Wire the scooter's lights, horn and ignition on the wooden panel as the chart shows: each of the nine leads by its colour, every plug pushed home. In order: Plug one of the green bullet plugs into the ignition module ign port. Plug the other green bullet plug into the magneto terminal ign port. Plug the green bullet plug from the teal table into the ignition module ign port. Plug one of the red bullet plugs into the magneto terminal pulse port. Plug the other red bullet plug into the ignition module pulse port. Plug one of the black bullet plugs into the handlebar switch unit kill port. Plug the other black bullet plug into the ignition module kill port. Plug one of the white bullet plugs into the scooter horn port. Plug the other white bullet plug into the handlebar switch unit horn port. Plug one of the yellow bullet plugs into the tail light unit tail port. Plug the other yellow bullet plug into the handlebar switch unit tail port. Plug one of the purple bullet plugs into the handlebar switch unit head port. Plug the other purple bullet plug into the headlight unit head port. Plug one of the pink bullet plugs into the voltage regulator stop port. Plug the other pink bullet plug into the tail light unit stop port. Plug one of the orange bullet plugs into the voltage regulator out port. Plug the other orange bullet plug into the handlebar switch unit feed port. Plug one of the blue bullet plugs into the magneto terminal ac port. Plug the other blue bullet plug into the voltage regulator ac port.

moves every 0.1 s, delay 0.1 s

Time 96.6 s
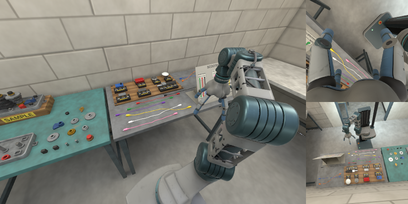C543 R570611358500600500411500454161t500407658i593500658m500593658r407500658e552555289 E472542

hold
B500500496
B499500487
B498500472
R501500499 B497500459
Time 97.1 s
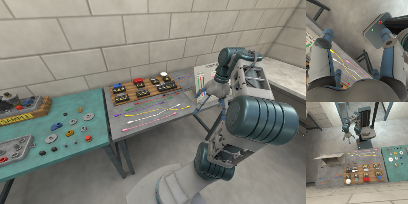C543 R570611358500600500411500454161t500407658i593500658m500593658r407500658e552555289 E472542

B496500447
B495500439
B494500431
R501500500 B494500427
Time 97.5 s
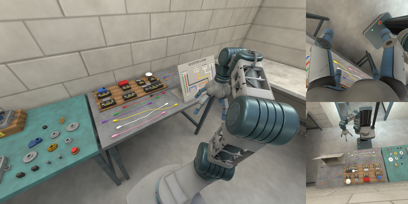C543 R570611358500600500411500454161t500407658i593500658m500593658r407500658e552555289 E472542

B494500425
B494500425
B494500428
B495500433
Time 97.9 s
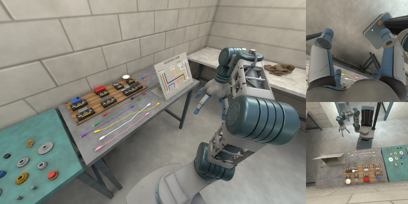C543 R570611358500600500411500454161t500407658i593500658m500593658r407500658e552555289 E472542

B496500441
R499500500 B496500452
B497500464
B498500477
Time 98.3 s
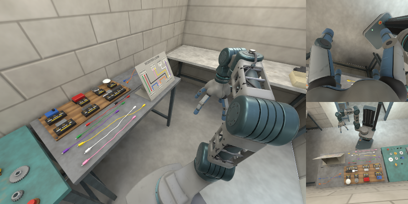C543 R570611358500600500411500454161t500407658i593500658m500593658r407500658e552555289 E472542

B500500490
R499499501 B507500499
B520500501
B534500501
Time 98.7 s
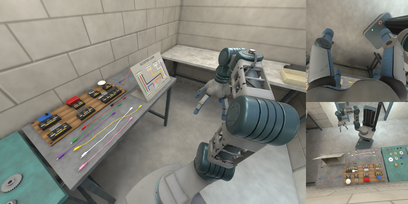C543 R570611358500600500411500454161t500407658i593500658m500593658r407500658e552555290 E472542

B546500502
B554500502
B557500501
B555500500
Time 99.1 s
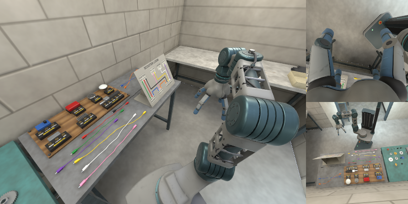C543 R570611358500600500411500454161t500407658i593500658m500593658r407500658e552555289 E472542

B548500500
R500500499 B537500500
B523500500
B510500502
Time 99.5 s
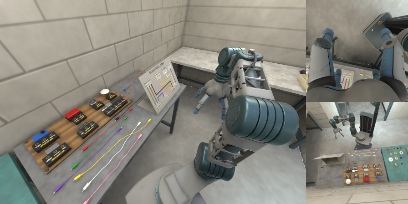C543 R570611358500600500411500454161t500407658i593500658m500593658r407500658e552555289 E472542

B506500514
B509501531
B513501547
R498500502 B515501552
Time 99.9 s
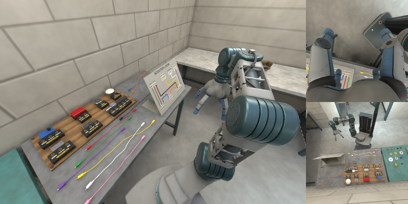C543 R570611358500600500411500454161t500407658i593500658m500593658r407500658e552555289 E472542

B513501546
B509501531
R501499499
R502500498 B501500500
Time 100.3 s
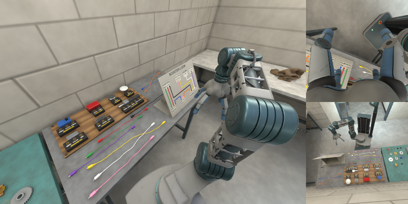C543 R570611358500600500411500454161t500407658i593500658m500593658r407500658e552555289 E472542

B500500499
B501500503
B502500506
B503500509
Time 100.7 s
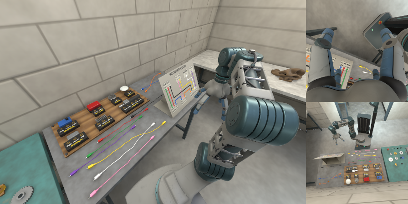C543 R570611358500600500411500454161t500407658i593500658m500593658r407500658e552555289 E472542

B503500510
B503500511
B503500512
B504501514
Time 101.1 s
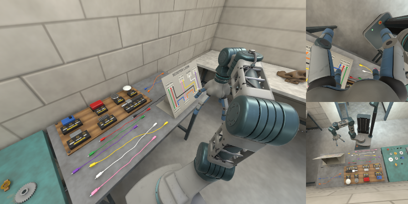C543 R570611358500600500411500454161t500407658i593500658m500593658r407500658e552555289 E472542

B504501515
B505501515
B505501515
B505501516
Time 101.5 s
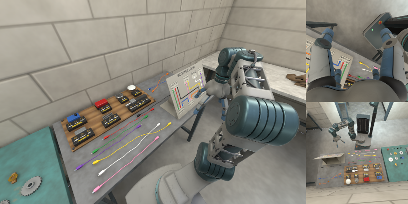C543 R570611358500600500411500454161t500407658i593500658m500593658r407500658e552555289 E472542

B505501517
B505501518
B505501517
B505501517
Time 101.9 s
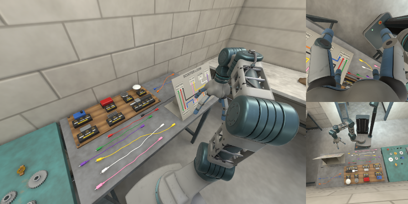C543 R570611358500600500411500454161t500407658i593500658m500593658r407500658e552555289 E472542

B505501517
B505501517
B505501516
B505501515
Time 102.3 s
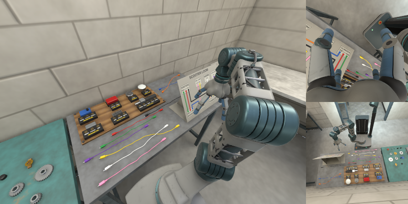C543 R570611358500600500411500454161t500407658i593500658m500593658r407500658e552555289 E472542

B504501514
B504501513
B504501513
B503501512
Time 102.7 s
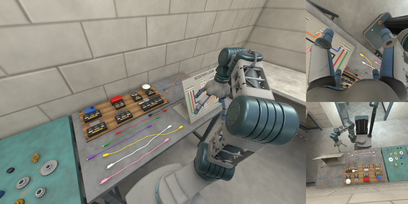C543 R570611358500600500411500454161t500407658i593500658m500593658r407500658e552555289 E472542

B503501510
B502501509
B502501507
B502501505
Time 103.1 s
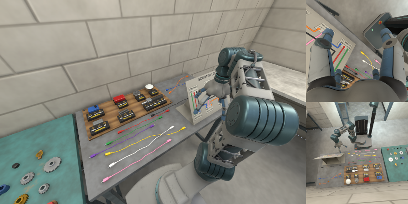C543 R570611358500600500411500454161t500407658i593500658m500593658r407500658e552555289 E472542

B501501504
hold
hold
B501501502
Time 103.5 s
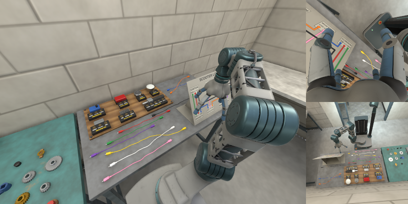C543 R570611358500600500411500454161t500407658i593500658m500593658r407500658e552555289 E472542

B501501503
B501501504
B501501505
B502501507
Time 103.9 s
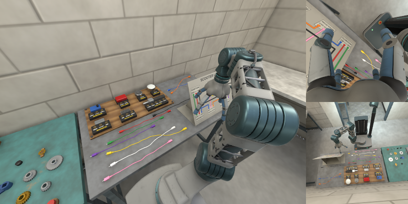C543 R570611358500600500411500454161t500407658i593500658m500593658r407500658e552555289 E472542

B502501507
B502501507
B502501508
B503501509
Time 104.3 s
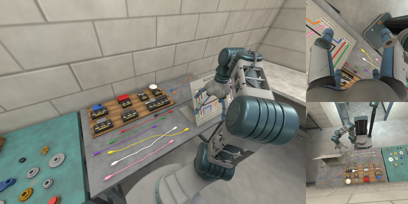C543 R570611358500600500411500454161t500407658i593500658m500593658r407500658e552555289 E472542

B503501508
B502501506
B502501505
B502501506
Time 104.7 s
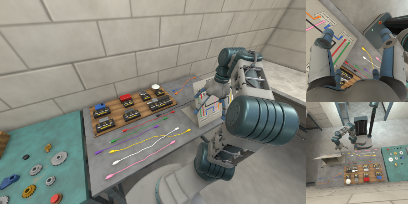C543 R570611358500600500411500454161t500407658i593500658m500593658r407500658e552555290 E472542

B501501505
B500501504
hold
hold
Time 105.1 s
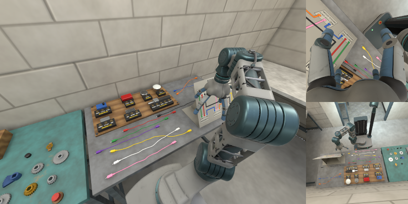C543 R570611358500600500411500454161t500407658i593500658m500593658r407500658e552555289 E472542

hold
hold
R500498500 B500500500
R500492500e500492500
R500484500e500483500
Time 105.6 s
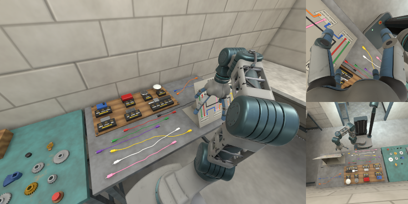C543 R570611358500600500411500454161t500407658i593500658m500593658r407500658e552554289 E472542

R500476500e500478500
R500472500e500478500
R500473500e500479500
R499477500e500479500
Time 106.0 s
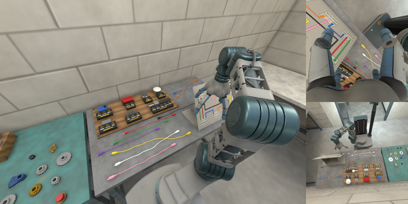C543 R570610358500600500411500454161t500407658i593500658m500593658r407500658e552554289 E472542

R499480500e500479501
R500486500e500479501
Re500488502
hold
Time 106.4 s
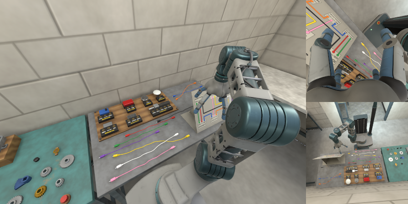C543 R570611358500600500411500454161t500407658i593500658m500593658r407500658e552555289 E472542

R500501500
hold
hold
hold
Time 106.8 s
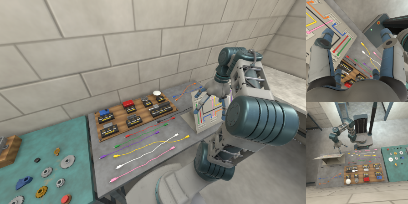C543 R570611358500600500411500454161t500407658i593500658m500593658r407500658e552555289 E472542

hold
Re507499499
Rt500502500i498500500m500498500r502500500
R502497501501499500500t500512500i488500500m500488500r512500500e509500496
R500494502501496500500e510500495
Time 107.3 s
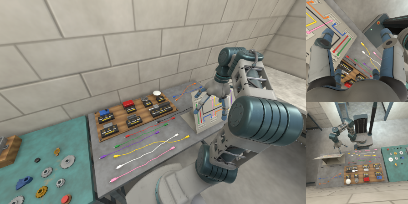C543 R570611358500600500411500454161t500408658i592500658m500592658r408500658e554555289 E472542

R497490499501495501500t500511499i489500499m500489499r511500499e507500496
R496488499502494501500t500511499i490500499m500490499r510500499e502500498
R494487501503492502500t500512500i489500500m500489500r511500500
R489486502504486502500t500513500i488500500m500488500r512500500
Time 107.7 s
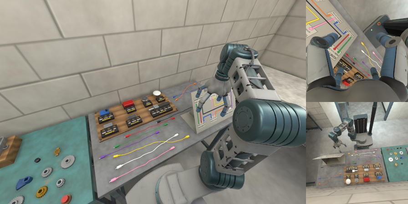C543 R569606358499600502415500447133t500425657i577500657m500577657r423500657e556555288 E472542

R483487504504481502500t500513500i488500500m500488500r512500500
R478492506503481502500t500512500i488500500m500488500r512500500
R476497507502483501500t500512500i488500500m500488500r512500500
R469503509502484500500t500512500i488500500m500488500r512500500e500504505
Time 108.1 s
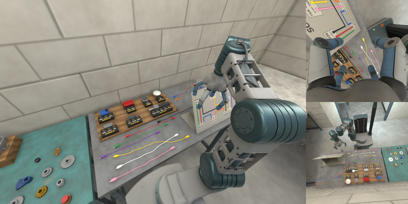C543 R561602360495600507431501428104t500440657i563500657m500563658r437500658e556555289 E472542

R458511511503483498500t500512500i488500500m500488500r512500500e494508506
R450520511502483495500t500512500i488500500m500488500r512500500e488508506
R449525513502486493500t500512500i488500500m500488500r512500500e489500507
R451530514502489492500t500511500i488500500m500488500r512500500e490496513
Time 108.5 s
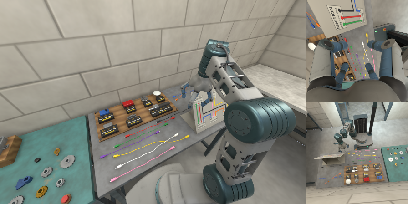C543 R544608365498600508451507413075t500455657i549500658m500549658r451500658e552557292 E472542

R454534513502491490500t500505500i488500500m500488500r512500500
R457539511503492487500t500504500i495500500m500495500r505500500
R460544510504494484500i495500500m500495500r505500500
R464548508504495482500t500505499i494500498m500494498r506500498
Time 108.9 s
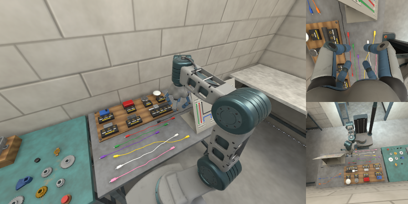C543 R526623370514598512464517408055t500464657i538500658m500538658r462500658e544557302 E472542

R468551507506496480500t500501500i498500500m500498500r502500500
R473552506507497479500t500499500
R480552504508498480500
R486548502508499482500e452517520
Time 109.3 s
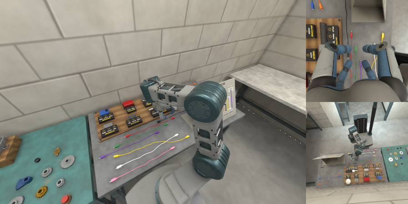C543 R514644374541589521476533409051t500465657i536500657m500535657r464500657e524563314 E472542

R493539500506500488500
R497528500503500495500
R500514500501500499500
hold
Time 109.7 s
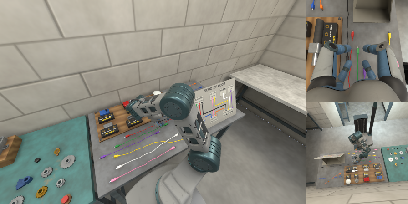C543 R511659374554580527482542411053t500464657i536500658m500536658r464500658e513568319 E472542

hold
hold
R506512503t500509500i490500500m500490500r510500500
R513525505t500502500i496500499m500496499r504500499
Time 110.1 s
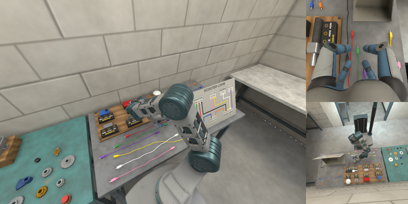C543 R511660374553580527482543411052t500465657i536500658m500536658r464500658e513568319 E472542

R517531506t500503499i494500498m500494498r506500498
R516528505t500505500i495500500m500495500r505500500
R510520503t500504501i497500501m500497501r503500501
R504512501t500504501i497500501m500497501r503500501
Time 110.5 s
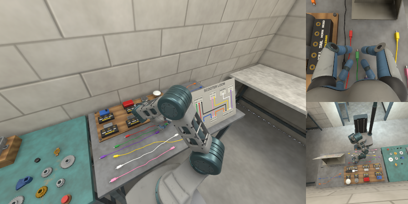C543 R518672376554580527482542411038t500471657i528500657m500528657r472500657e513572322 E472542

R500506500t500502499i498500499m500498499r502500499
R500503500t500504498i495500498m500495498r505500498
Rt500501500i499500500m500500501r500500501
hold
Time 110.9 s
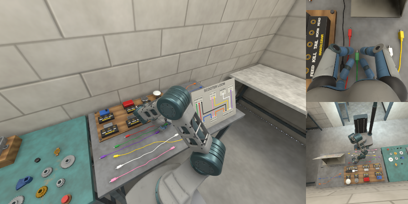C543 R518674377553580527482542411029t500475656i525500656m500523656r477500656e513572323 E472542

R500501500m500503502r497500502
Rt500510500i491500500m500497501r503500501
Ri490500500
Rt500505500i495500500m500497501r503500501
Rt500501500i498500500m500501500r499500500
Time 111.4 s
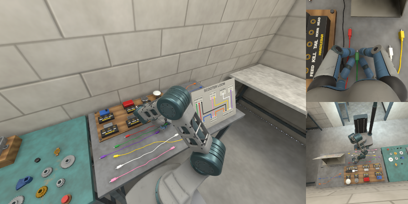C543 R518674377553580527482542411019t500483657i518500657m500520657r480500657e513572323 E472542

Rt500502498i498500498m500497498r503500498
Ri497500498
Rt500502499
Rm500497499r503500499
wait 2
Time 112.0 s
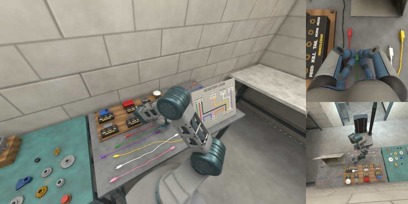C543 R518674377553580527482542411015t500485656i515500655m500519656r481500656e512573323 E472542

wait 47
R500501500
hold
R500502500
R500503500
hold
hold
R500499500
R500493500e503501496
R499485499
R497479498
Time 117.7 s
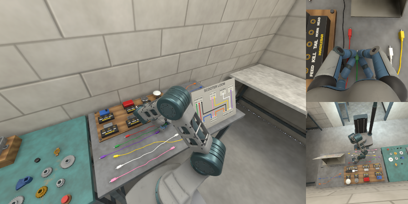C543 R518673377553580527482542411016t500485656i515500655m500519657r480500657e514572321 E472542

R495477498
R496481498
hold
hold
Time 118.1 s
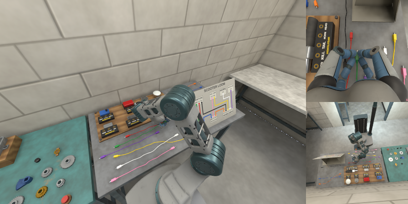C543 R516664376553580527482542411016t500485656i515500655m500519657r480500657e515569319 E472542

hold
hold
hold
hold
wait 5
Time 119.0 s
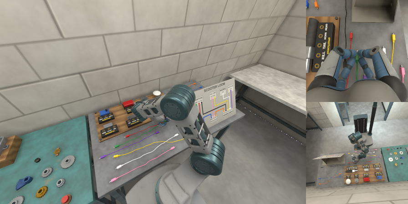C543 R516664376553580527482542411016t500485656i515500655m500519657r480500657e515569319 E472542

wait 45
R483495499501497502500
R466491497501493506500
R452488496499492512500
R448487497497493517500
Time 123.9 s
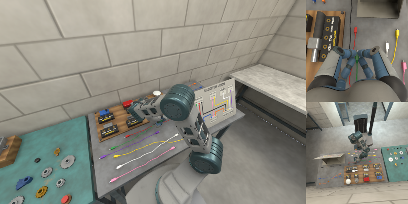C543 R504661375544584531485541410016t500485656i515500655m500519657r480500657e515567317 E472542

R445486499496494519500e510495494
R443485500495494519500e508498497
R443485502495495519500e504500503
R444484506495497519500e501502507
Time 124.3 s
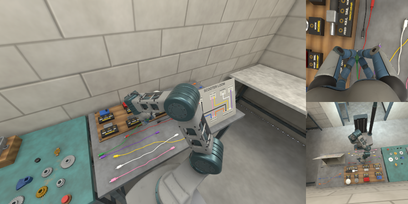C543 R479656375517594529483531407016t500485656i515500655m500519657r480500657e517565316 E472542

R444482508494499518500
R445480508493500518500
R445481505492502517500
R445483501491503515500
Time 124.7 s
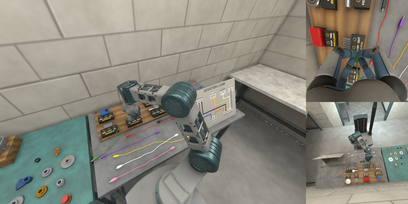C543 R455648377494598520476518404016t500485656i515500655m500519657r480500657e515567322 E472542

R443488497490503511500
R441494498489503509500
R441502502487504508500
R442507506485504508500
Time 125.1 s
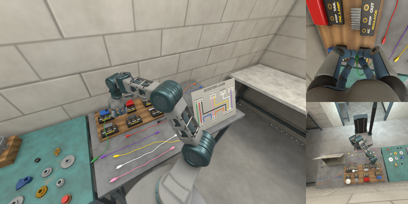C543 R430645376481598505470499404016t500485656i515500655m500519657r480500657e503573334 E472542

R443513511485502508500
R445517515486500508500
R449520519489498509500
R454522522491497509500
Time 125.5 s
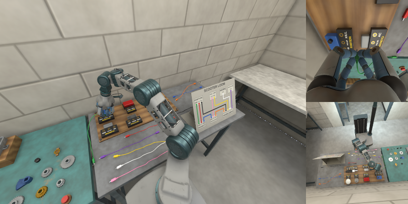C543 R407651381471595487471479407016t500485656i515500655m500519657r480500657e483583352 E472542

R465521520495498508500
R474518516498499506500
R487509509
R495503504
